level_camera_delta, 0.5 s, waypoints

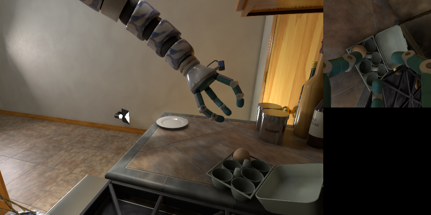R 178 158 460, 60 67 -45, -25 -38 -89, 52, tips 0 -34 146, 29 17 146, -30 18 146. Camera 318, 0 31 95, 100 1 0

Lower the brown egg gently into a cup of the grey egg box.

done
